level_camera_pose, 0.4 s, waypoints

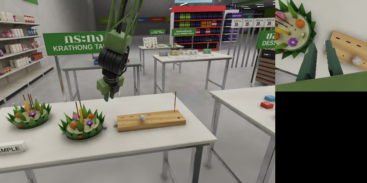R -151 317 720, -23 86 45, 74 -14 66, 21. Base. Camera 490, -1 36 93, 100 3 0
R462579430477586545574486566021 B500500500

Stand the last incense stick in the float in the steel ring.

R500577438479586548571480567021
